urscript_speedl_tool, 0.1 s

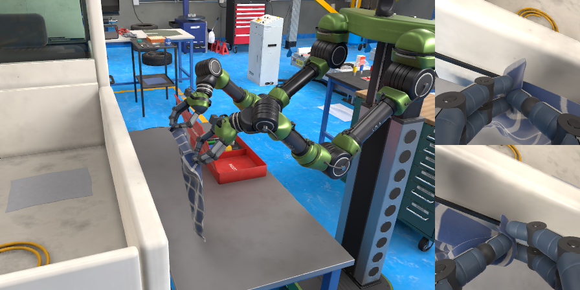R -139 514 1211, -70 67 -26, -60 -35 72, 0, tips 0 -5 141, 12 7 145, -12 7 145. L -48 513 969, -69 67 -25, -51 -21 84, 0, tips 0 8 145, 12 -3 146, -12 -3 146. Base. Camera 1703, 1 44 90, 100 -2 0

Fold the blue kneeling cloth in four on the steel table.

speedl(in_tool([0.000, 0.000, 0.000, 0.00, 0.00, 0.00]), a=5) # right
rq_move(255) # right
set_thumb([0.000, 0.000, 0.000]) # right
set_index([0.000, 0.000, 0.000]) # right
set_middle([0.000, 0.000, 0.000]) # right
speedl(in_tool([0.000, 0.000, 0.000, 0.00, 0.00, 0.00]), a=5) # left
rq_move(255) # left
set_thumb([0.000, 0.000, 0.000]) # left
set_index([0.000, 0.000, 0.000]) # left
set_middle([0.000, 0.000, 0.000]) # left
set_base([0.000, 0.000, 0.00])
